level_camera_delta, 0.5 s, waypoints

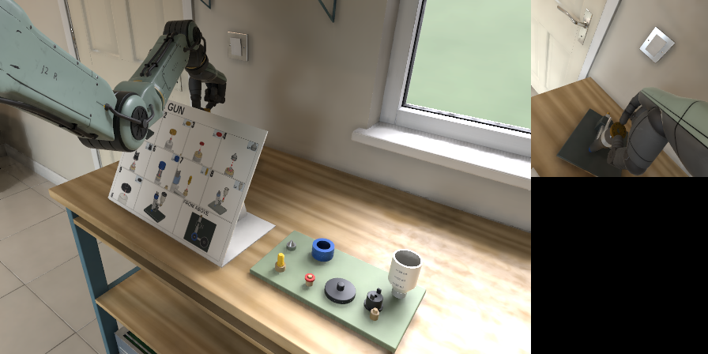R -165 383 1064, -2 100 1, 39 0 92, 14, tips 22 33 129, 23 78 131, 8 54 76, -14 51 67. Camera 565, 1 49 87, 100 -2 0

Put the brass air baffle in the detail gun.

R501507498500500500486t501510496i502487494m500500500r500500500
